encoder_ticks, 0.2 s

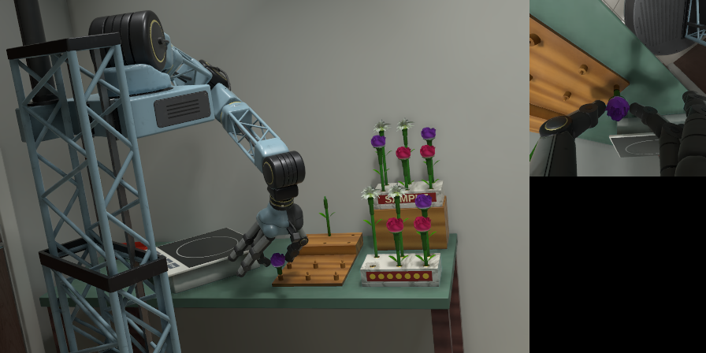R joints -39 103 -43 133 -46 -93 -85, 384 -17 75, 13 39 -91, -92 39 4, 39, tips 0 -32 176, 30 111 168, 0 30 178, -30 114 166. Torso joints 846. Camera -715 -1321 666, 63 75 -21, 74 -66 -13
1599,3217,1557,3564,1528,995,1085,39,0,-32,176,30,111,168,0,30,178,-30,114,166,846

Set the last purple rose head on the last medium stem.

1590,3197,1532,3580,1504,988,1097,24,0,-29,175,30,106,171,0,24,176,-30,114,166,846
